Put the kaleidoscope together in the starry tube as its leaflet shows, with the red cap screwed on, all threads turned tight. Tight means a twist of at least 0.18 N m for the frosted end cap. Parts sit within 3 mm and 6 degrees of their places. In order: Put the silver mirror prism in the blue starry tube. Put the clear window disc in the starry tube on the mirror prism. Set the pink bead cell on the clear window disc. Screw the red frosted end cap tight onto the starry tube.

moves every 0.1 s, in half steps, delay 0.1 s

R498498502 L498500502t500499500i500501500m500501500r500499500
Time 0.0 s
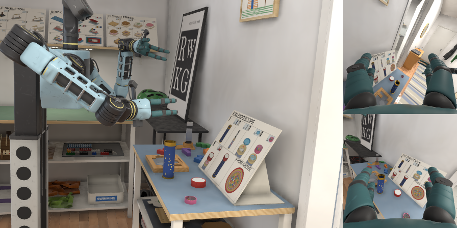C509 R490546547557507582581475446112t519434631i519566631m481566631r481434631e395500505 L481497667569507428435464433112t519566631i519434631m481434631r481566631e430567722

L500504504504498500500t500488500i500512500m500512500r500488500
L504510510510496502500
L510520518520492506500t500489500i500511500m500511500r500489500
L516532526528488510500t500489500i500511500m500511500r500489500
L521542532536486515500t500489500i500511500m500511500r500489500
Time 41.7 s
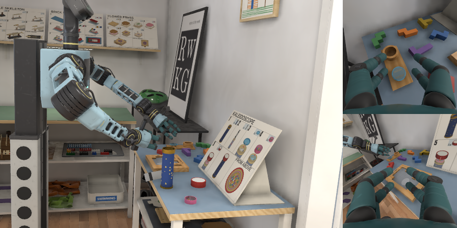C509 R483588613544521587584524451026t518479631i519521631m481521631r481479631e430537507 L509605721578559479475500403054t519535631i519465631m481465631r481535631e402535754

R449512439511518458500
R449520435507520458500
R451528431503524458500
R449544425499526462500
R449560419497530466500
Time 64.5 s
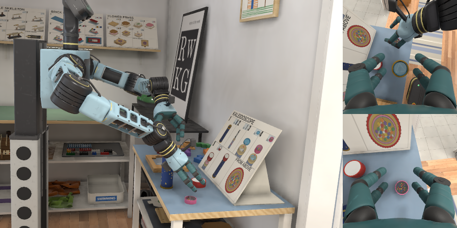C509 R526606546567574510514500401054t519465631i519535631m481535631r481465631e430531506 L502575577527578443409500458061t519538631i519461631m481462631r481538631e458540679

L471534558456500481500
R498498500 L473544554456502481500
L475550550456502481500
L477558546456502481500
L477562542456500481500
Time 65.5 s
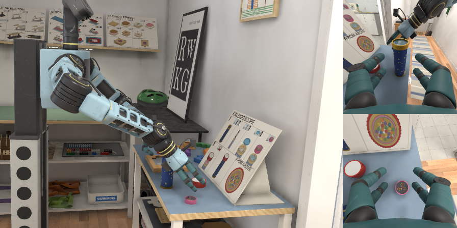C509 R526606546567574510514500401054t519465631i519535631m481535631r481465631e430531506 L494594594541522411409500458061t519539631i519461631m481461631r481538631e436569710

L502538494476500490500
L502520496486500494500
hold
hold
hold
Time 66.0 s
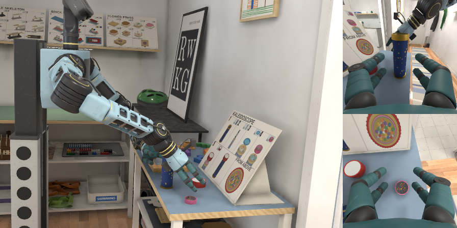C509 R526606546567574510514500401054t519465631i519535631m481535631r481465631e430531506 L494601593541504409409499459061t519539631i519461631m481461631r481538631e436570705

hold
L504500488t500497500i500504500m500504500r500496500
R498500500 L510500474500498498500t500491499i500514498m500514498r500486498
R496514498 L517502456t500496500i500506500m500506500r500494500
R494528494500500498500 L521502448t500501500i500499500m500499500r500501500
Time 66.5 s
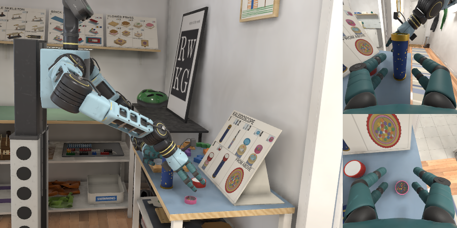C509 R526606546567574510514500401054t519465631i519535631m481535631r481465631e430531506 L496602591542503409409500458050t519534631i519468631m481468631r481532630e437570703

R492544492 L523502446t500503501r500506501
R492548494e510514506 L523500448t500502500
R494544496 L519500456i500498500
R496536500 L515500464
L508498480
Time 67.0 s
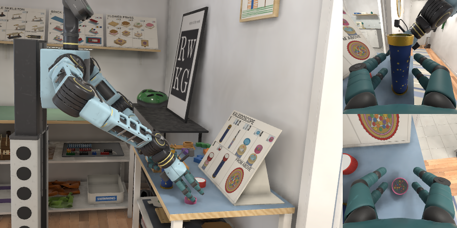C509 R525615544567573510514500401054t519465631i519535631m481535631r481465631e431534507 L501602580542503409409500458055t519536631i519464631m481464631r481536631e441570691

R496510502
hold
Rt500505500i500495500m500495500r500505500 L498498502t500494500i500506500m500506500r500494500
Lt500498500i500504500m500504500r500496500
Rt500505500i500495500m500495500r500505500 Lt500490498i500516497m500516497r500484497
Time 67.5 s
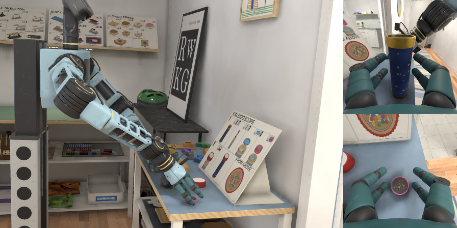C509 R525617544567573510514500401050t519467631i519534631m481533631r481466631e432535508 L502602578542503409409500458051t519533631i519466631m481466631r481534631e441569687

Rt500505500i500495500m500495500r500505500 Lt500495500i500505500m500505500r500495500
Rt500505500i500495500m500495500r500505500 Li500505500m500505500r500495500
Rt500501500i500499500m500499500r500501500 Lt500497500i500506499m500506499r500493499
Rt500507498i500489498m500490498r500511498 Lt500487497i500522494m500521494r500478494
Rt500514496i500479494m500479494r500521494 Lt500478493i500534486m500534486r500466486
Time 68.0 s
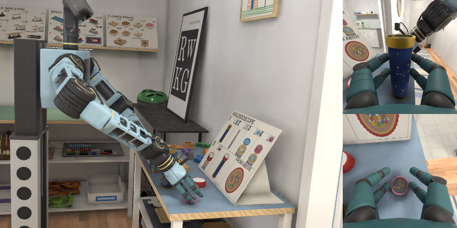C509 R525617544567573510514500401039t519473631i519528631m481528631r481472631e432535508 L502602578542504409409500458040t519528631i519473631m481473631r481528631e441569687

R498496502t500517494i500474491m500474491r500526491 Lt500477492i500536484m500536484r500463484
R498482502t500496501i500505501m500499500r500501500 L498498498r500464484
R498468502 L500500496
R498458502m500500501
R498458502m500498500r500502500
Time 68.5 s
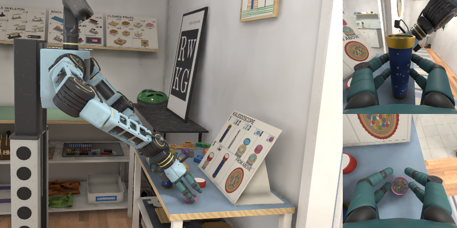C509 R525614544567573510514500401027t519477630i519520630m481527631r481473631e431534507 L502602577542503409409500458035t519526630i519475631m481475630r481526631e441569687

R498470500
hold
Rm500496500r500503500
hold
hold
R498480502500498502500m500496499r500504499
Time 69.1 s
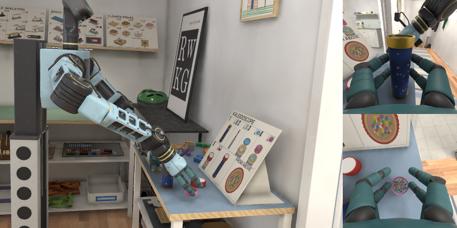C509 R525610544567573510514500401035t519475631i519526631m481527632r481473632e430532506 L502602577542504409409500458035t519526630i519475631m481475630r481526631e442569686

R498460504500496502500
R496428508500492504500m500496499r500505499
R492406514498488506500
R484392526498486508500m500495499
R475388538498484510500r500505499
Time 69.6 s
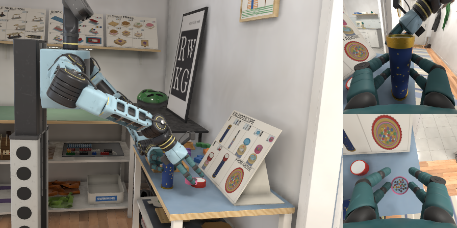C509 R524598545565575512519500402035t519475631i519526631m481527632r481473631e428528505 L502602577542503409409500458035t519526630i519475631m481475630r481526631e442569686

R467392553498482510500
R461398565498482510500r500506499
R453410579498482510500
R447424589498482510500m500494498
R440442597498482510500r500506499
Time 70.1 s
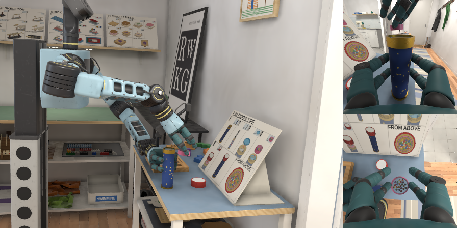C509 R517577558558580518530500405035t519475631i519526631m481527632r481473631e424522503 L502602577542503409409500458035t519526630i519475631m481475630r481526631e442569686

R438462601498482510500
R441490593498484510500
R449514581498486508500r500507499
R463532553498490506500m500494499
R480536530498494504500
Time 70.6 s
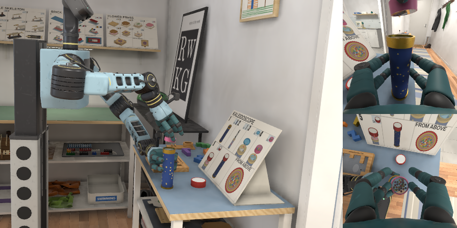C509 R505573576550583522541500409035t519475631i519526631m481526631r481473631e428524504 L502602577542504409409500458035t519526630i519475631m481475630r481526631e442569686

R492526512m500493499r500508498
R496514504500498502500
hold
hold
hold
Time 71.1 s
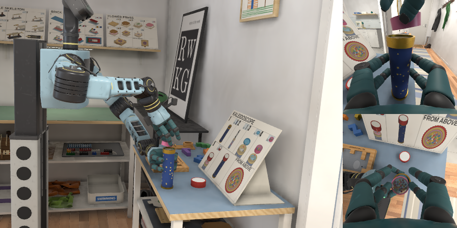C509 R503578578548584523543500410035t519475631i519526631m481527631r481474631e430526505 L502602577542504409409500458035t519526630i519475631m481475630r481526631e442569686

R504504500m500492498
R510510498m500491498
R510514498
R506512500r500508498
R502506502500498498500
R502502502502500494500m500491498
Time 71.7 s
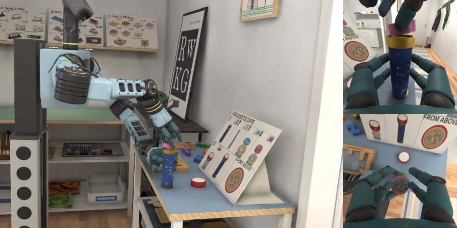C509 R505580578548584523543500410035t519475631i519526631m481527631r481474631e431526506 L502602577542504409409500458035t519526630i519475631m481475630r481526631e442569686

R498500500506500486500m500490498
R494502498510500478500
R490502498512494476500
R490504500510486478500
R492506502506474488500m500490498
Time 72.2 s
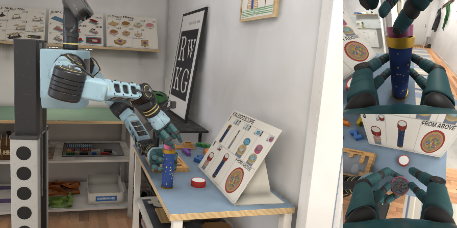C509 R505580578556578528544500410035t519475631i519526631m481526631r481474631e426524504 L502602577542504409409500458035t519526630i519475631m481475630r481526631e442569686

R494504502502464494500
R496502500502456498500r500509497
R498500502502454500500
R498500500500454500500
R498498502500458500500m500489498r500509498
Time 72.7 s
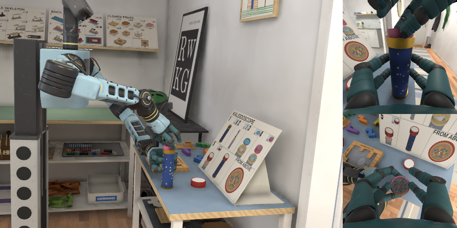C509 R504581578552574544565500424035t519474631i519526631m481526631r481474631e422521503 L502602577542504409409500458035t519526630i519475631m481475630r481526631e442569686

R498498502500470498500
R498496502r500510498
R498496502500494500500
hold
R498498502
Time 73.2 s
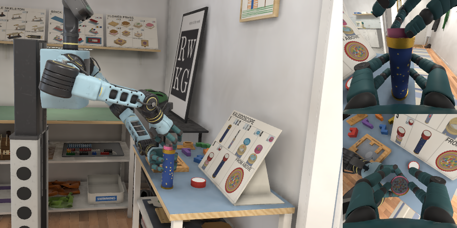C509 R504581578542573553578500438035t519474631i519526631m481526631r481473631e422522503 L502602577542504409409500458035t519526630i519475631m481475630r481526631e442569686

hold
Rt500492500i500507500m500497498r500502499
Rm500499498r500501499
Rm500500498r500500499
Rm500501499r500499500
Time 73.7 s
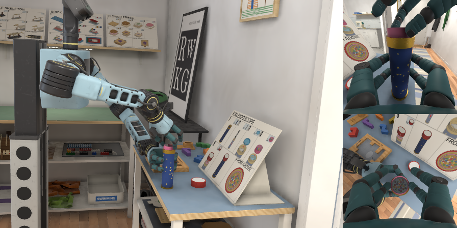C509 R504581578542574553579500438046t519468631i519531631m481527630r481473631e422522503 L502602577542504409409500458035t519526630i519475631m481475630r481526631e442569686

Rm500501500r500498500
Rm500502500r500498500
Rm500503500r500496500
Rm500504501
Rm500504501r500497500
Rr500498501
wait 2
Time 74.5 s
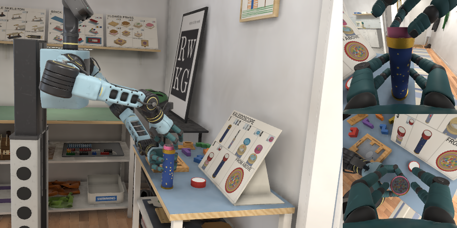C509 R504581578542574553579500438049t519467631i519532631m481533631r481467631e422522503 L502602577542504409409500458035t519526630i519475631m481475630r481526631e442569686

R498480502498498498500t500494500i500507500m500506500r500494500
R500462502494496498500r500494500
R512446502484488498500
R526444502476478498500m500503500
R544456501470470500500
R556470497468464499500e576528523
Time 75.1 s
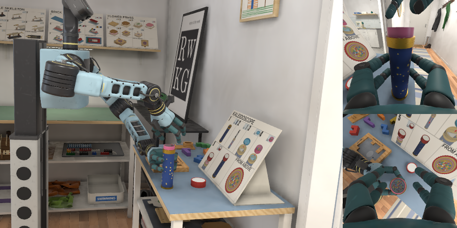C509 R505574578540577550582495443061t519461631i519539631m481538631r481462631e424522503 L502602577542504409409500458035t519526630i519475631m481475630r481526631e442569686

R564488491470462500500e582526531
R568502485470460498500e579522535
R572516481472460498500e579522541
R574526479472460496500
R576538477472460496500
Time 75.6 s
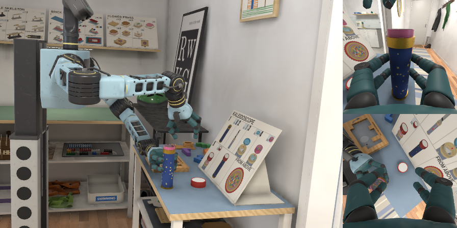C509 R519572576528587542594484470062t519461631i519539631m481539631r481462631e440527510 L502602577542504409409500458035t519526630i519475631m481475630r481526631e442569686

R576548475474458496500
R576556475474458494500
R574562477474458494500
R568570483474460492500
R560576489472460494500
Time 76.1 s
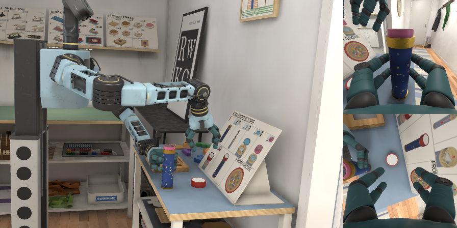C509 R535582571518593533598479504062t519461631i519539631m481539631r481462631e455532521 L502602577542504409409500458035t519526630i519475631m481475630r481526631e442569686

R542578503470460494500
R524578516468462497500
R497572538468464499500
R473564556466466505500e529510550
R449554573468466509500
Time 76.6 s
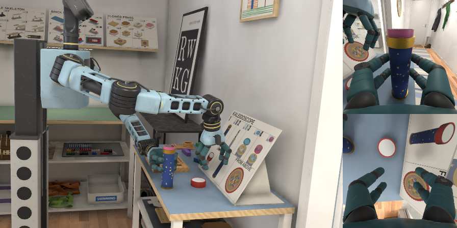C509 R543597572513598518591482536062t519461631i519539631m481539631r481462631e465536535 L502602577542504409409500458035t519526630i519475631m481475630r481526631e441569686

R437544579472468516500
R445536565480474516500
R461530543488480514500
R478520522494488508500
hold
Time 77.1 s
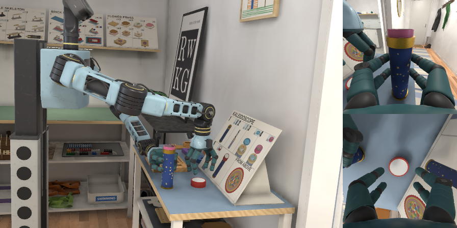C509 R533607585502600501582498557062t519461631i519539631m481539631r481462631e468538543 L502602577542503409409500458035t519526630i519475631m481475630r481526631e442569686

Lt500480493
hold
hold
R500514500
R502532500
R502548500
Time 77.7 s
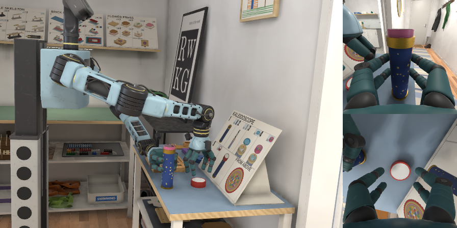C509 R532609585500600500581500559062t519461631i519539631m481539631r481462631e468539544 L502602577542504409409500458035t519526630i519475631m481475630r481526631e442569686

R502552502
R500546500500500500500
R498538500
R498522500
hold
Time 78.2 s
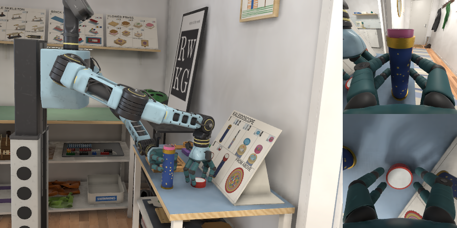C509 R532619585500600500581500559062t519461631i519539631m481539631r481462631e469543548 L502602577542504409409500458035t519526630i519475631m481475630r481526631e442569686

hold
Rt500506500i500494500m500494500r500506500
Rt500503500i500496500m500496500r500503500
Rt500511499i500483498m500484498r500516498
Rt500505500i500495500m500495500r500505500
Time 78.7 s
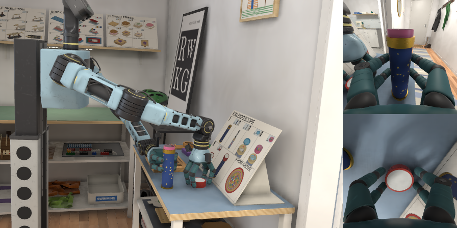C509 R533620585500600500581500559055t519464631i519536631m481536631r481464631e468544549 L502602577542504409409500458035t519526630i519475631m481475630r481526631e442569686

Rt500505500i500495500m500495500r500505500
Ri500498500m500498500r500503500
Rt500510498i500482496m500482496r500518496
Rt500519495i500469490m500469489r500531489
R498496502t500524492i500463485m500463484r500537484
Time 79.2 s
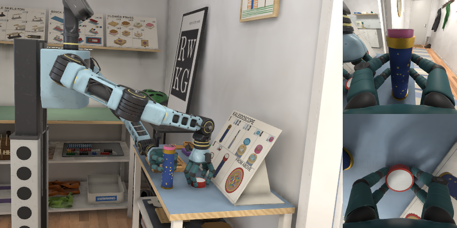C509 R533620585500600500581500559041t519471630i519528630m481527631r481471631e468544549 L502602577542504409409500458035t519526630i519475631m481475630r481526631e442569686

R498482502t499521493i500467486m500467486r500535485
R498468502t499519495i500470489m500471489r500531488
R498458500t499517496i500473490m500473490r500529490
R498458500t499516496i500474491m500475491r500527491
R498470502t499515497i500476492m500476492r500526492
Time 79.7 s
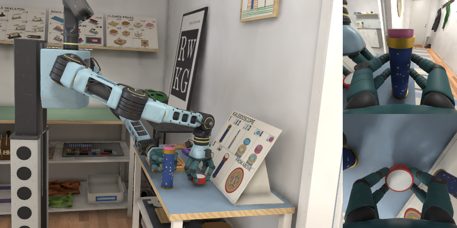C509 R532616585500600500581500559039t519472630i519527630m481526631r481472631e468543547 L502602577542504409409500458035t519526630i519475631m481475630r481526631e442569686

R498484502m500477492r500525492
Rt500514496i500477492
Rt500514496i500478493m500478493r500524492
hold
Rt499513497m500479493
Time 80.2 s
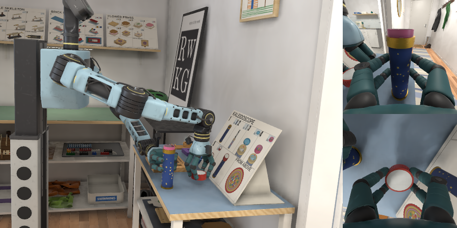C509 R533613585500600500581500559039t519472630i519527630m481526631r481472631e468541546 L502602577542504409409500458035t519526630i519475631m481475630r481526631e442569686

R498490502500496500500
R500474500500490502500
R502448496500480504500e508474500
R506424490500468506500e510462498
R502406484500460506500
R494398482500454506500
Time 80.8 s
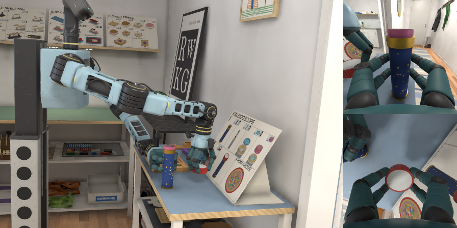C509 R533604584498600500572501569039t519471630i519527630m481526631r481472631e469538545 L502602577542504409409500458035t519526630i519475631m481475630r481526631e442569686

R478396480502452508500
R460400477502452508500
R444408479504452508500
R430416481504452508500
R418426485504452510500
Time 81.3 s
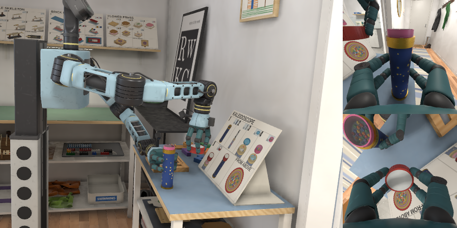C509 R527584580494600500545503589039t519471630i519527630m481526631r481472631e468530538 L502602577542504409409500458035t519526630i519475631m481475630r481526631e442569686

R408438489504452510500e467474447
R404458490504454510500e463484449
R406486492504456510500e463490453
R426510497504464508500e471506468
R452530499504474506500
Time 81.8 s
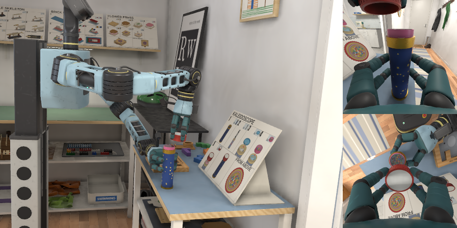C509 R509574577488599500512501599039t519471630i519527630m481526631r481472631e460526526 L502602577542504409409500458035t519526630i519475631m481475630r481526631e442569686

R478530502
hold
R496508502500498502500
R498502502500500502500
hold
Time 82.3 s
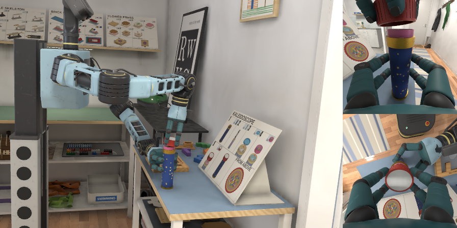C509 R505579577486599500504500600039t519471630i519527630m481526631r481472631e457527523 L502602577542504409409500458035t519526630i519475631m481475630r481526631e442569686

hold
R498504502
R496508502
R494514502
R492514502 Lt500480494i500535483r500465483
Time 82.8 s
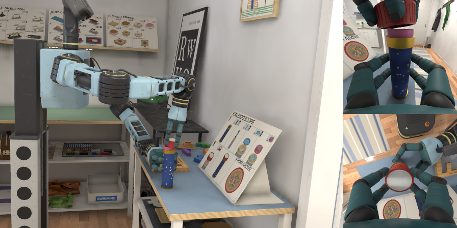C509 R504580577486599500504500600039t519471630i519527630m481526631r481472631e457528523 L502602577542504409409500458035t519526630i519475631m481475630r481526631e442569686

R492514502
R494512502500500498500
R494508502
R492504502500500494500
R490502502500500488500
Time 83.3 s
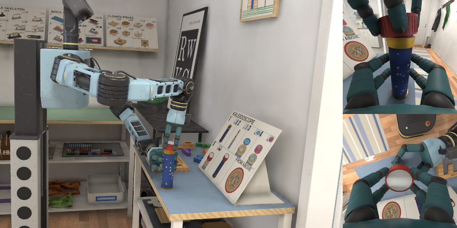C509 R503583577486599500504500600039t519471630i519527630m481526631r481472631e457529523 L502602577542504409409500458035t519526630i519475630m481475630r481526630e442569686

R490502502498500482500
R492504502498500480500
R494504500498500482500
R496506502500500488500
R498506502
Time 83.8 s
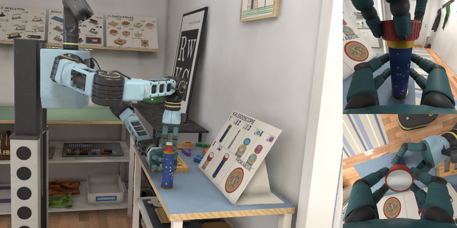C509 R502584577498600500504500600039t519471630i519527630m481526631r481472631e453529519 L502602577542503409409500458035t519526630i519475630m481475630r481526630e442569686

hold
hold
hold
R500502502500540500500
R500502502500582500500
R498502502500614500500
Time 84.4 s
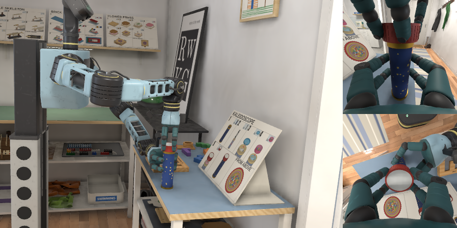C509 R502585577500600500508500600039t519471630i519527630m481526631r481472631e453529519 L502602577542503409409500458035t519526630i519475630m481475630r481526630e442569686

R498502502500624500500e502500502
R498502502500626500500
R498502502500628500500
R498502502500628500500
R498502502500628500500
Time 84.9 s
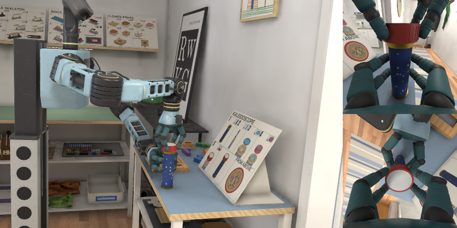C509 R502585577500600500581500559039t519471630i519527630m481526631r481472631e452529519 L502602577542503409409500458035t519526630i519475630m481475630r481526630e442569686

R498502502500626500500
R498502502500626500500e502500502
R498502502500626500500
R498502504500628500500
R498502504500628500500
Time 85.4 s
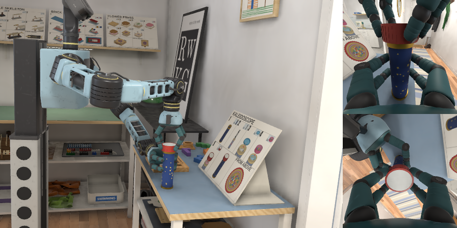C509 R502585577500600500598500480039t519471630i519527630m481526631r481472631e452530519 L502602577542503409409500458035t519526630i519475630m481475630r481526630e442568686

R498502504500628500500
R498502502500628500500
R500502502500626500500e502502502
R500502504500626500500
R500502504500620500500
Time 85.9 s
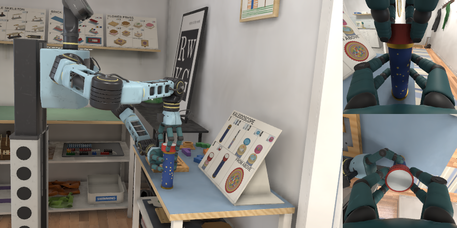C509 R502585576500600500535500406039t519471630i519527630m481527631r481472631e452531519 L502602577542503409409500458035t519526630i519475631m481475630r481526630e442568686

R500502504500588500500
Rm501477493
Ri501477492r501524492
hold
hold
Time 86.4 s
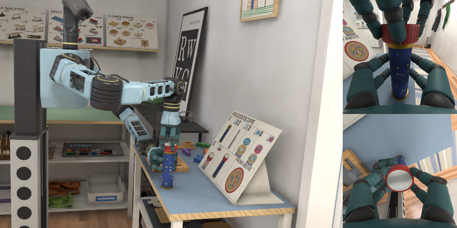C509 R502585577500600499479499402039t519472630i519527630m481527631r481472631e452531519 L502602577542503409409500458035t519526630i519475631m481475630r481526630e442568686

Rt500510498i501482495m501483495r501518495
Rt500503500i500494499m500494499r500506499
Rt500499500i500501500m500501500r500499500
Rt500497500i500503500m500503500r500497500
Rt500495500i500504500m500504500r500495500
Rt500493500i500506500m500507500r500493500
R498500502t500496500i500506500m500506500
Ri500504500m500506500r500497500
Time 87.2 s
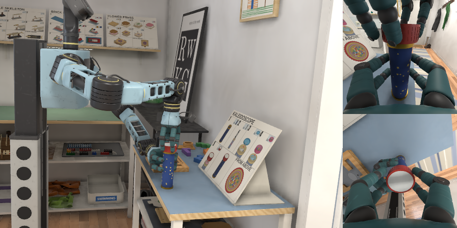C509 R503585577500600500479500402051t519465630i519533631m481534631r481466631e453532519 L502602577542503409409500458035t519526630i519475630m481475630r481526630e442568686

R498498500500494500500m500502500
R498498500500458500500t499500500
R498498502500416500500m500499500
R498498502500384500500e502494500
R498498502500372500500
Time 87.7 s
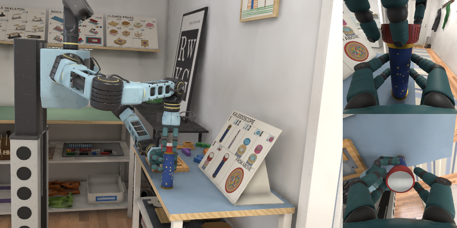C509 R502585577500600500507500400055t518465630i519536631m481537631r481465631e452532519 L502602577542503409409500458035t519526630i519475630m481475630r481526630e442568686

R498500500500370500500
R498498502502370500500
R498500502502370500500
R498498502500370500500e502492500
R498498502500368500500
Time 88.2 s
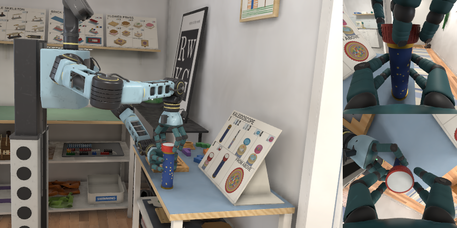C509 R502585577500600500585500448055t518465630i519536631m481536631r481465631e452531519 L502602577542503409409500458035t519526630i519475630m481475630r481526630e442569686

R498498502500368500500
R498498502500368500500
R498500500500370500500
R498500500500370500500
R498498502500370500500e502494500
